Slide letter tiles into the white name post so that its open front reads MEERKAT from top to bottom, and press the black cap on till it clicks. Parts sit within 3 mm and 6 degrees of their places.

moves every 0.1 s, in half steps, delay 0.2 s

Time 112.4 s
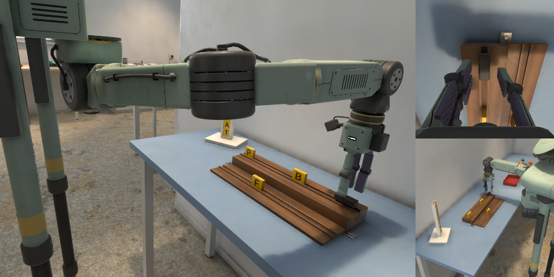C518 R588569386500600500418500443037e507511345

R500516500
R500508500
hold
hold
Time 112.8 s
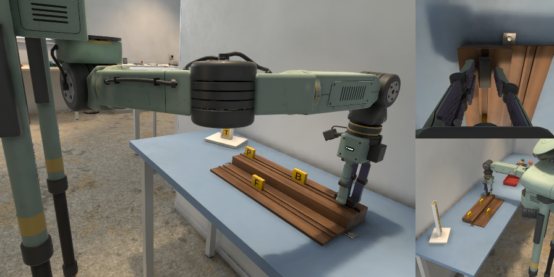C518 R588574387500600500418500443022e507513345

hold
R500498500
R498482501
R498462504
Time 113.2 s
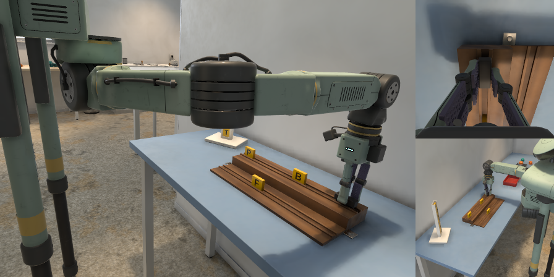C518 R588574387500600500418500443018e507513345

R489440519
R482428538500496500500
R470432565498492501500
R461446583498490501500
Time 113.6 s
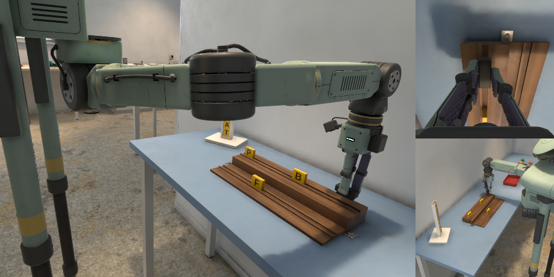C518 R586564389500600500418500443018e507507346

R456456589500490500500
R456454592501490502500
R456452595501490502500
R457456591501490502500
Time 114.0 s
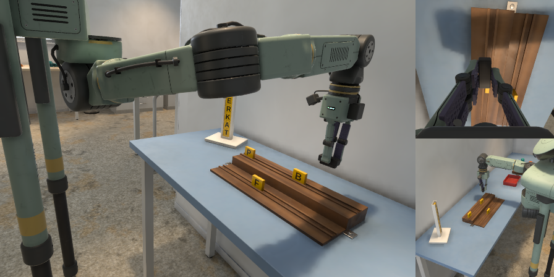C518 R578553407501600500423500437018e509501351

R457456591500490500500
R456454592500490500500
R456456589501490502500
R456456592501490502500
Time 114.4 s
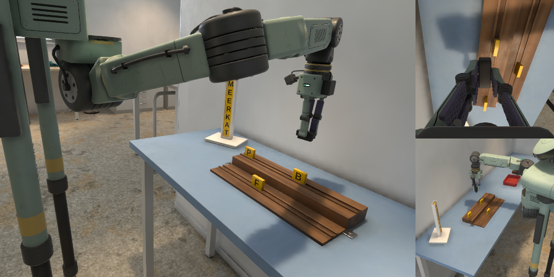C518 R569543427501600499428500431018e512495359

R456454592500490500500
R456454592500490500500
R457454591501488502500
R456456592501488502500
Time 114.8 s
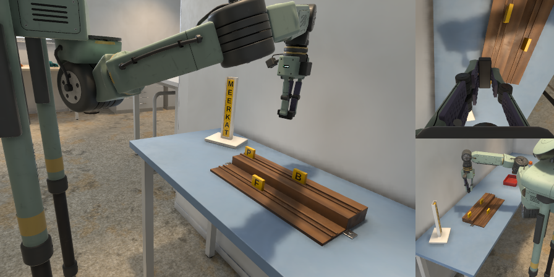C518 R559533446500600500433500426018e516489371

R457456591500490500500
R456454592500490500500
R457456591502490499500
R457456594502490499500
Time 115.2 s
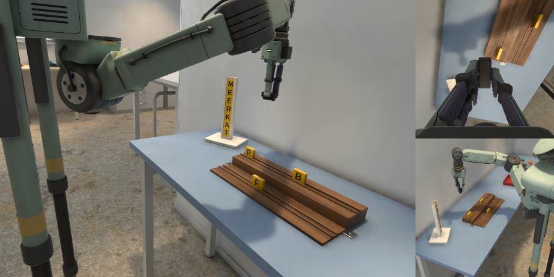C518 R550523466500600499439499421018e518484387

R456460592500490500500
R454464593500492500500
R454470596502494499500
R452480597502494499500
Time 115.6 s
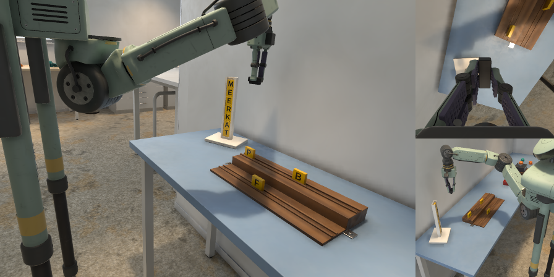C518 R541514486500600499445499416018e517479406

R454490596
R459498589
R468502569
R476504547
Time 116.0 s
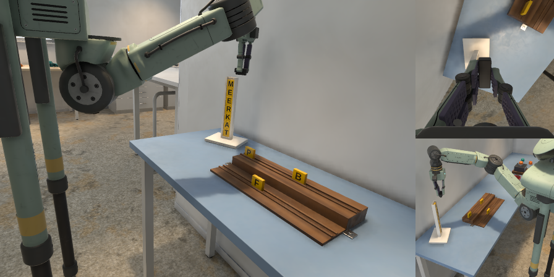C518 R531510507500600499448499415018e512478426

R487504526
R496502514
R498500507
hold
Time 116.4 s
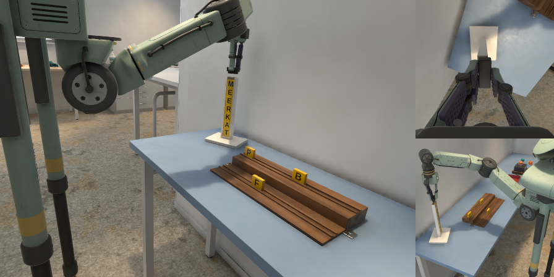C518 R526511516500600500448500415018e510479432

hold
hold
R500510500500498500500
R498520501
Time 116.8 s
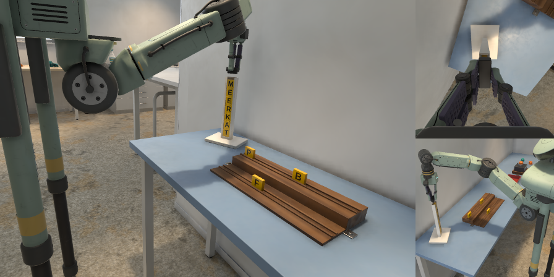C518 R526511516500600500448500415018e510479432

R500524500
R500524500
R500520500
R500516500
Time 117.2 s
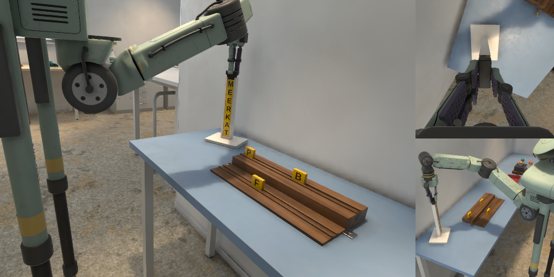C518 R526516516500600500449500414018e512481431

R500518500
R500524500
R500522500498500501500
hold
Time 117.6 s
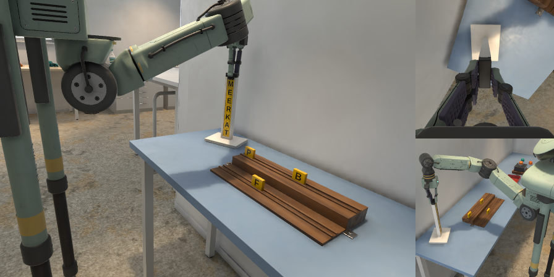C518 R526516517501600501448501414018e512481431

hold
R500516500
R500508500
R500502500
R500496500
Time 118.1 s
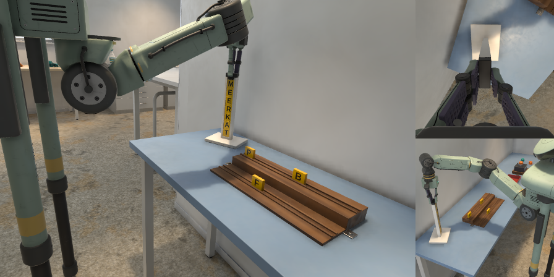C518 R526516517500600501448501414018e512481431

R500494500
hold
hold
R500494500500500500512
hold
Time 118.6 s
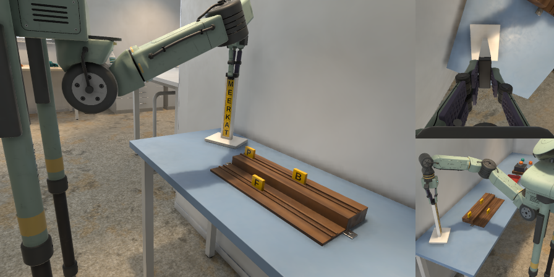C518 R526516517500600500448500414018e512481431

hold
hold
hold
hold
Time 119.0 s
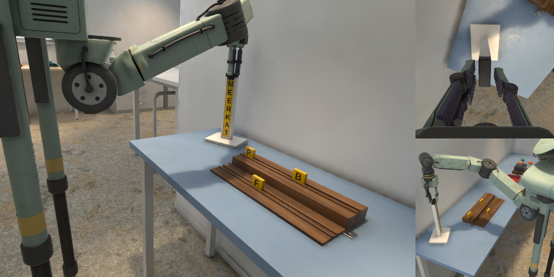C518 R526516517500600500448500414030e512481431

R499492498500500500514
R500478500
R506468488
R516464466
R532472441
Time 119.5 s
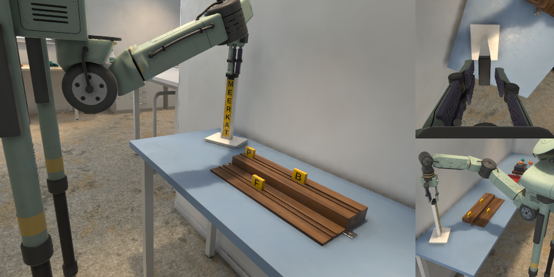C518 R526513516500600500449500414039e511479431

R542486425e513486433
R546496414
R546500414
R543502416
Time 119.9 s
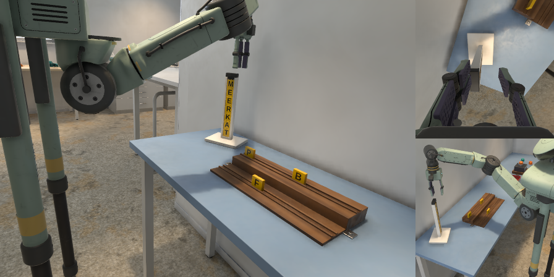C518 R533508503500600500448501414044e513477418

R541502423
R532500438
R523500456
R514500476
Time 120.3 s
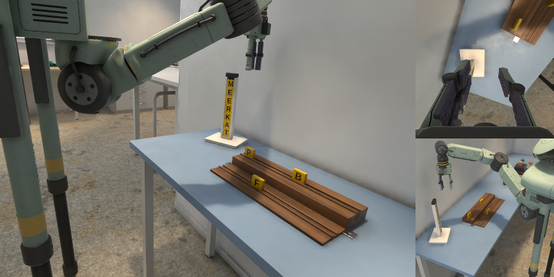C518 R542508486500600501448501414044e515477403

R505500491
hold
hold
hold
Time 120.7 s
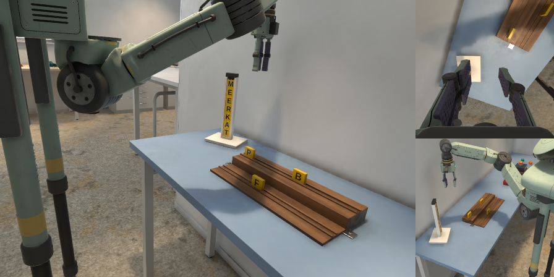C518 R545508481500600501448500414044e516477401

hold
hold
hold
hold
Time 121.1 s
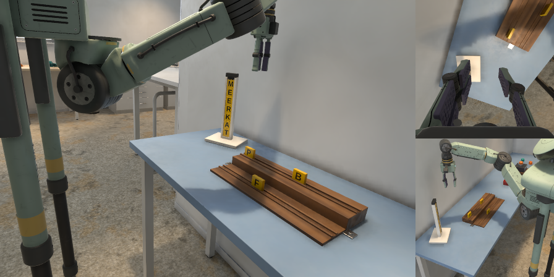C518 R545508481500600500448500414044e516477401

hold
hold
hold
hold
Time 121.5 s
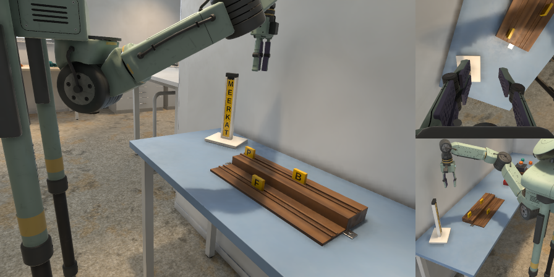C518 R545508481500600500448500414044e516477401

done
